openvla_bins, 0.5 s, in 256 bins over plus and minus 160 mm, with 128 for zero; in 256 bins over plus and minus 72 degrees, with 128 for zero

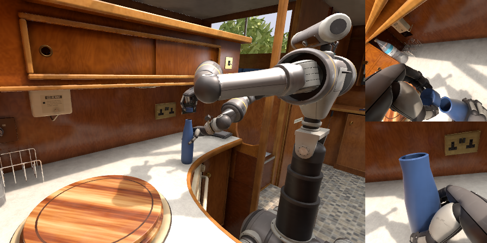R 21 96 1018, -69 71 -16, -45 -24 86, 48, tips 13 9 104, 18 69 105, 4 71 105, -10 72 102, -23 67 92. L 31 -64 978, -3 97 25, 98 -2 21, 26, tips 12 -19 104, 20 -57 105, 4 -58 105, -8 -36 47, -18 -35 43. Camera 1345, 4 -97 -25

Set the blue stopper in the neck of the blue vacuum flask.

128 128 128 128 128 128 107 128 128 128 128 128 128 128 128 128 128 128 128 128 128 128 127 151 135 128 128 128 35 128 128 128 128 128 128 128 128 128 128 128 128 128 128 128
